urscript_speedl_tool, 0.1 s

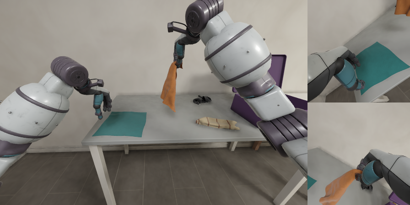R 128 54 613, -1 94 35, -2 -35 94, 0, tips 23 52 151, 30 71 155, 6 68 152. L -259 279 507, -1 100 1, -6 1 -100, 56, tips 21 -20 153, 30 -96 155, 5 -96 155. Base. Head 0 24. Camera 1214, 0 41 91, 100 0 0

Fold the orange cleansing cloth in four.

speedl(in_tool([0.068, 0.010, 0.003, 0.00, 0.00, 0.00]), a=5) # right
rq_move(255) # right
set_thumb([0.000, 0.000, 0.000]) # right
set_index([0.000, 0.000, 0.000]) # right
set_middle([0.000, 0.000, 0.000]) # right
speedl(in_tool([0.000, 0.000, 0.000, 0.00, 0.00, 0.00]), a=5) # left
rq_move(135) # left
set_thumb([0.000, 0.000, 0.000]) # left
set_index([0.000, 0.000, 0.000]) # left
set_middle([0.000, 0.000, 0.000]) # left
set_base([-0.004, -0.077, 0.02])
set_head([0.00, 0.00])
